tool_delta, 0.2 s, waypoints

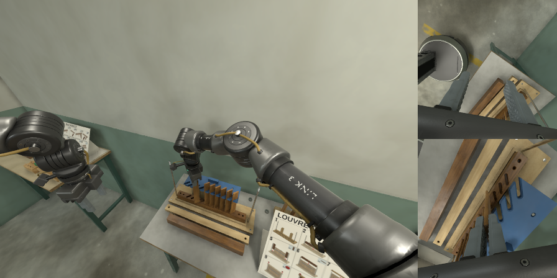R -74 582 459, 1 100 1, -41 0 91, 6. L -391 451 282, 0 100 0, -2 0 100, 52. Base. Camera 835, 0 56 83, 100 0 0

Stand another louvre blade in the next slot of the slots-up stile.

R480500500500500500494 L499500500500500500500 B500500500
